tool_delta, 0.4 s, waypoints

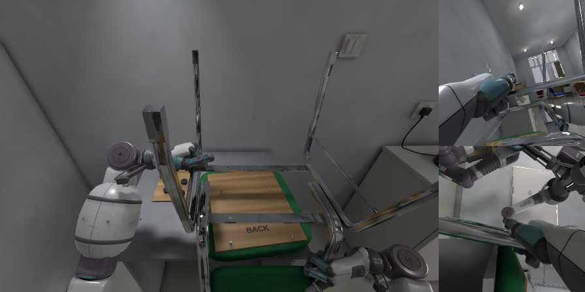R 259 618 276, -70 38 61, -72 -34 -61, 0, tips 86 117 98, 32 60 96, 7 51 70. L -28 391 387, 76 62 -20, -65 72 -25, 0, tips 71 -123 96, 32 -57 70, 7 -56 68. Base. Head 0 35. Camera 1400, 0 58 81, 100 0 0

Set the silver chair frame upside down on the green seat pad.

R550535460501500500500t498501501i500499492m500503497 L556535527501502500500t500500500i501497500m500497497 B500500500
